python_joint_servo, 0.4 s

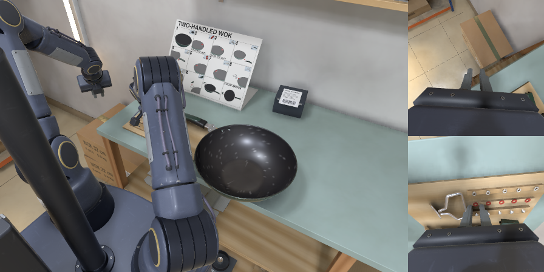R joints -51 70 -8 70 -28 45 66, 487 200 31, 32 1 -95, -1 100 0, 17. L joints 31 19 6 107 -67 34 -101, 450 483 103, 28 39 -88, 82 -57 0, 16. Torso joints 528. Base. Camera -153 -374 746, 63 38 -67, 52 -85 0
right.servo_j([-0.893, 1.228, -0.133, 1.218, -0.487, 0.791, 1.144])
right.gripper.move(0.017)
left.servo_j([0.533, 0.338, 0.106, 1.875, -1.171, 0.597, -1.770])
left.gripper.move(0.016)
torso.move(0.528)
base.move(0.000, 0.000, 0.000)

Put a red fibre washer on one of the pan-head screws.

right.servo_j([-0.893, 1.234, -0.134, 1.214, -0.487, 0.791, 1.145])
right.gripper.move(0.011)
left.servo_j([0.533, 0.338, 0.107, 1.874, -1.170, 0.597, -1.771])
